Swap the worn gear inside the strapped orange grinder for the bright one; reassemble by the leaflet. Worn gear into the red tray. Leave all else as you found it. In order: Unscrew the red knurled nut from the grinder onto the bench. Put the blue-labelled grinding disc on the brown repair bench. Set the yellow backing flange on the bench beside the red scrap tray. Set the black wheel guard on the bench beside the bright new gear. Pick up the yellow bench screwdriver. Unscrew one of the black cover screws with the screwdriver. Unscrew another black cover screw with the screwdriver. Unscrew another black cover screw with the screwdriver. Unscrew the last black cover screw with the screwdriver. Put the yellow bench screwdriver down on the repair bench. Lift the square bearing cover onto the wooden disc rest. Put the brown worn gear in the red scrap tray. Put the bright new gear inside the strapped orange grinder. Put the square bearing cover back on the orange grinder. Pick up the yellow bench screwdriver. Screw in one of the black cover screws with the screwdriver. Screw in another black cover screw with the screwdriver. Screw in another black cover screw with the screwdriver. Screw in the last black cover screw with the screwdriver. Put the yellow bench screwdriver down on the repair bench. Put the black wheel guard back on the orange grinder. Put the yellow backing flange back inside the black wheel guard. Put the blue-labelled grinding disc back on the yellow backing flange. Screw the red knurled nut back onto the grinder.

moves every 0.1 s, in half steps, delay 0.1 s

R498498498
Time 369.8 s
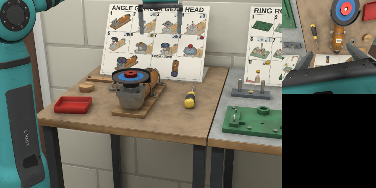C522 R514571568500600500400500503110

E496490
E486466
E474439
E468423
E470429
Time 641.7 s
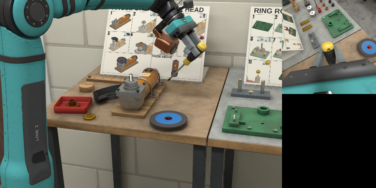C522 R547588565563570466453500412033

R488520520494456485500
R484530513499476492500
R480534509
R477526505
R473510506
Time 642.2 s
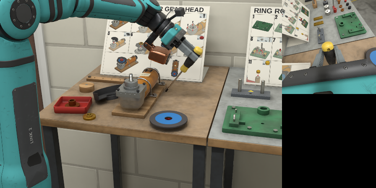C522 R544594569573564478471500404033

R472494504503498510500
R470486505506500519500
R466480506509500531500
R459476510511500538500
R453476512513500544500
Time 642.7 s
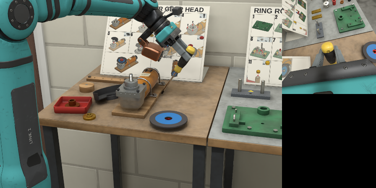C522 R537592570563576481471500404033

R450478513514500546500
R448480513516500545500
R448482514514500546497
R448484513514500548500
R446486516514500548500
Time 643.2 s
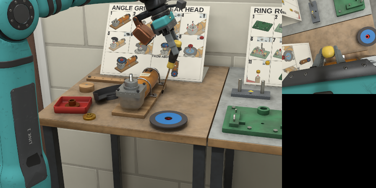C522 R527589573533594490471500404032

R444488517514500548500
R446490514514500546500
R455494511511500538500
R465496508509500529500
R478496504505500517500
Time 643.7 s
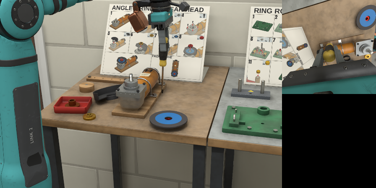C522 R517587577504600499472500404032

hold
hold
R497496497501500504500
hold
hold
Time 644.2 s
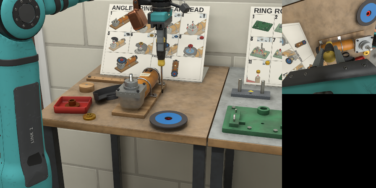C522 R516587577500600500472500404032

R496496499501500502490
R496498499500500500490
R496504499500500500490
R498510499
R498510499
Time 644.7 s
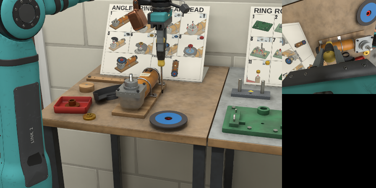C522 R515588577500600499472499404031

hold
hold
R498474499501494502500
R498442499501488502500
R497402497502480501500
R494380493502474499500
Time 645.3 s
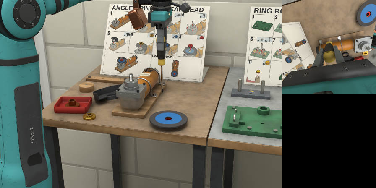C522 R515583577499600500476499403031

R489374478500466500500
R478384457500458500500
R462416426500454500500
R448448399500452500500
R441478383500454500500
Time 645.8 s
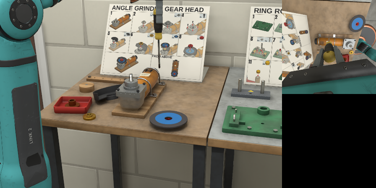C522 R511560569499600500505501400031

R438490378500454500500
R438496377498454500500
R440498379498456500500
R446498396498462499500
R458498420500472500500
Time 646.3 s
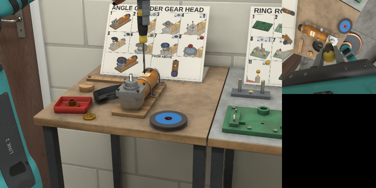C522 R498558543499600500539501408031

R476498452500484500500
hold
hold
R499498497
hold
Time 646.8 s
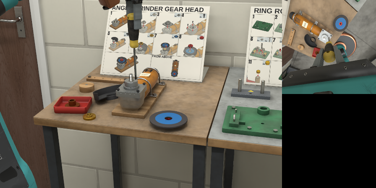C522 R494559535499600500548500412031

R498498495
R500504491498498499500
R504512484
R504518480501496498500
R503522479
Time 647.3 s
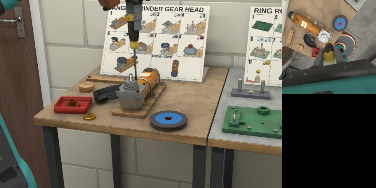C522 R495560534500600499548500412031

R502520485
R500520491500498500500
R502524497
R499524497500506500500
R499516497500546500500
